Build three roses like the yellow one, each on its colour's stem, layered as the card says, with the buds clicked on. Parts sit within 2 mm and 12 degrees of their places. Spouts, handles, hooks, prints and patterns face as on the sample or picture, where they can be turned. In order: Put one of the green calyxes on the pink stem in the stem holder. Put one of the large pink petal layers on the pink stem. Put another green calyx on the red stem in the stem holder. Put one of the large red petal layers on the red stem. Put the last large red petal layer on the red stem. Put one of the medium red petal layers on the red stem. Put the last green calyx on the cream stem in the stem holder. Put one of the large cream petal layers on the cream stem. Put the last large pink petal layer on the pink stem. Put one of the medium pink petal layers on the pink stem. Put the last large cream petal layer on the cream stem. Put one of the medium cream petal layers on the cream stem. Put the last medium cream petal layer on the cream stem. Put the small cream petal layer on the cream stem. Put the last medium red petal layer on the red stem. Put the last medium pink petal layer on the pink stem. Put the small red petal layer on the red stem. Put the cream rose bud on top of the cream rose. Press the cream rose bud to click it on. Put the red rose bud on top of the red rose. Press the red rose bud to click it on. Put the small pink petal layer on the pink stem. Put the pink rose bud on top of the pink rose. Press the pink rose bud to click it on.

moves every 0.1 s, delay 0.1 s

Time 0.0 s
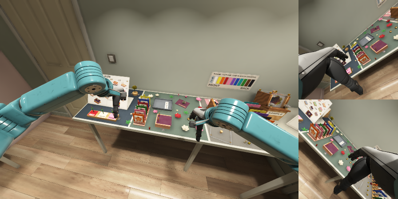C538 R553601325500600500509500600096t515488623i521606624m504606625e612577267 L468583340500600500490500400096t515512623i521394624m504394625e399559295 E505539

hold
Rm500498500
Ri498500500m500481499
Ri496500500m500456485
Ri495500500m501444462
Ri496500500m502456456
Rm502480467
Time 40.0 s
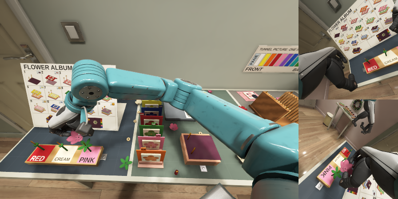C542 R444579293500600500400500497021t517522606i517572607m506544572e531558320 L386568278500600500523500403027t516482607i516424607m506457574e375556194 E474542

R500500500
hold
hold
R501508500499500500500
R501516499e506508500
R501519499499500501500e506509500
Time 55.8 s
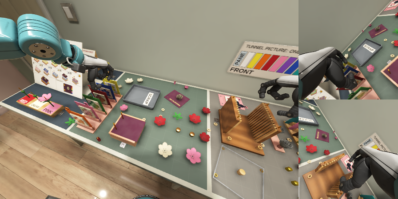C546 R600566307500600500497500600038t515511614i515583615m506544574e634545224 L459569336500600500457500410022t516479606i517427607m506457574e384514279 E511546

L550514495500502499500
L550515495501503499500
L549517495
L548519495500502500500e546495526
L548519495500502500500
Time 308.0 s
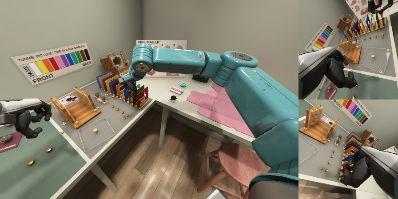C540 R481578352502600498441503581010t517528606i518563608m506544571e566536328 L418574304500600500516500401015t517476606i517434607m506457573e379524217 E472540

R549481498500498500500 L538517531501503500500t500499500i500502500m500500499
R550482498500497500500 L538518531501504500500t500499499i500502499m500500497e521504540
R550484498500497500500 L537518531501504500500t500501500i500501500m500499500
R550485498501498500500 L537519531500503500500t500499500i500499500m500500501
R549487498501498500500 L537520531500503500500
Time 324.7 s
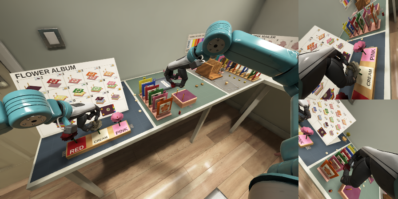C540 R528564350500600500435500576010t517528606i518563608m506544571e609536306 L444591319501600504475504403011t518472606i518435608m506456569e388534240 E472540

L500498500t500498500
L500494500i500501500
L500491500t500496499i500504499m500500498
L501490502m500500497
L502491506499500500500t500499500i500501500m500500501
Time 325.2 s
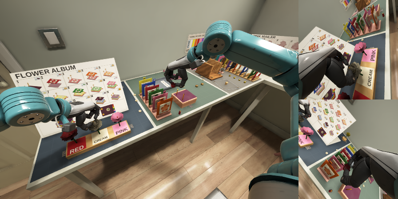C540 R528564350500600500435500576010t517528606i518563608m506544571e609536306 L444588319501600504475504403008t517470606i518437607m506456572e388533239 E472540

L504494510498500501500i500498501
L504498511497500501500m500500502
L504501510m500500501
L503503506499500500500
L501505503e503498503
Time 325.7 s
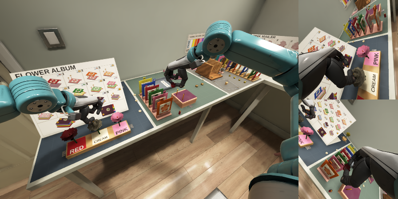C540 R528564350500600500435500576010t517528606i518563608m506544571e609536306 L446587323501600500475500403008t517470606i518436608m506457574e392531244 E472540

L500507501
L500507500
L500509499
L500512499t500501501
L500514500
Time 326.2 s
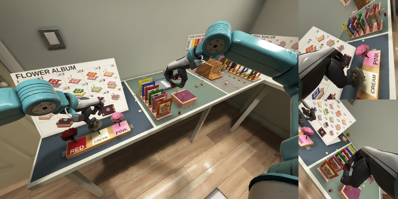C540 R528564350500600500435500576010t517528606i518563608m506544571e609537307 L446589324501600501475501403007t517469604i518436608m506457574e392532245 E472540

L500517500
L499518500t501503504
Lt501504505
L499514500t502504506
L499508500t502505507
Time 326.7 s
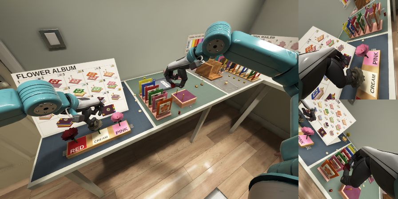C540 R528564351500600500435500576010t517528606i518563608m506544571e609537307 L446590324501600500475501403007t517468603i518436608m506457574e392533246 E472540

L500500500
L500492500500500500500
L500485500t501505504
L500480500t501502501
L500484499t499498498
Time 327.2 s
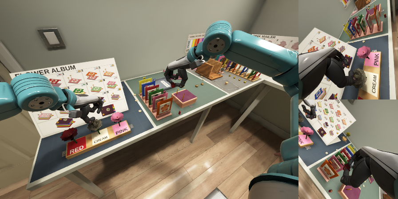C540 R528564350500600500435500576010t517528606i518563608m506544571e609537306 L446585324500600500475500403012t518473610i518436608m506457574e392531245 E472540

Lt499497497
L500498500
hold
hold
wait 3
R491499496500499500500 L496492497t499506500i499494500
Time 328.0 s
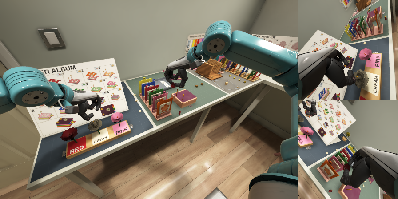C540 R528564350500600500435500576010t517528606i518563608m506544571e609537306 L446582324500600500475500403009t518471607i518436608m506457574e392529244 E472540

R480499492500498500500 L491483493500498500500t499510501i499490500e494488489
R466499487500496499500 L479478484500495500500
R457499483499494499500 L469478475499492500500t499506500
R452500480499494500500 L462480470500491500500
R451501480499494500500 L460483467500491500500t500501499
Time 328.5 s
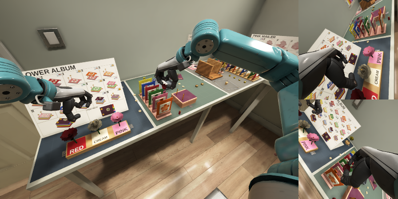C540 R516564345501600500431501572010t517528606i518563608m506544571e601535313 L438573317500600500482500402023t517480608i517426608m506457574e387524236 E472540

R451502480500494500500e461492521 L460486467499491500500t500500499e483496456
R451503480500494500500e459491518 L460488468499490500500e485497457
R452504480500494500500 L459491467499490500500e487501457
R452505480499494500500 L459492467500490500500
R452507480499494500500 L459494467500490501500
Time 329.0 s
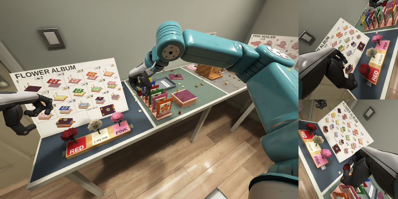C540 R490565335502600499423502564010t517528606i518563608m506544571e579531324 L416566300501600500499500400024t516481606i517426608m506457574e378523213 E472540

R452508481500494500500 L458495467499490501500
R452508481500494500500 L458497467499490500500
R452509481500494500500e452498501 L460499467500491500500
R452510480499494500500 L465501471500492500500
R453510481500494500500 L471501477499493500500
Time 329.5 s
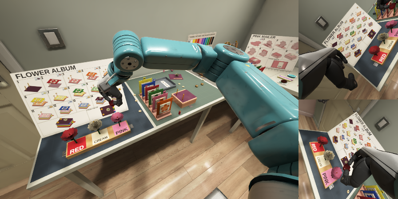C540 R464569324503600498417504555010t517528606i518563608m506544571e554531328 L394564282500600501517501401024t516481606i517426608m506457574e375530190 E472540

R454512481500494500500 L479502483499494500500
R454513481500494500500 L486502488
R454515481500494500500 L493501494500498501500
R455517482500494500500e459507485 L497501499
R462517484500495500500e465506485
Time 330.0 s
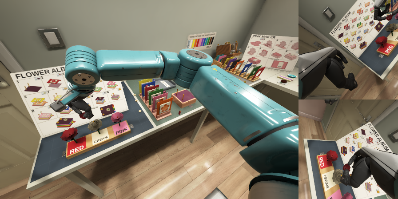C540 R439576314505600498411505546010t517528606i518563608m506544571e529534323 L384565274500600500526500403024t516481606i517426608m506457574e376533181 E472540

R470515488500497500500e472507486 L500500500
R479513491500498501500e481507490
R486511495500498501500
R493506498
hold
